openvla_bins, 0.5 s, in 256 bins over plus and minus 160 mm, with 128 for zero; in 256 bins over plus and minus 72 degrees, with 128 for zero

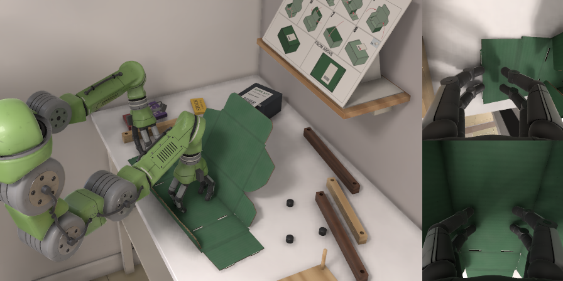R -55 170 1637, 1 81 59, 80 -36 47, 68, tips 19 -41 147, 18 43 147, -18 41 147, -18 -41 146. L -198 32 1820, 17 92 36, 51 23 -83, 28, tips 18 22 146, 18 -22 147, -18 -22 147, -18 21 146. Base. Camera 1125, 0 -81 -59

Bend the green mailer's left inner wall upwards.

128 128 128 128 128 128 132 128 128 128 128 128 128 128 128 128 128 128 128 130 126 123 126 129 127 55 128 128 128 128 128 128 128 128 128 128 128 128 128 128 128
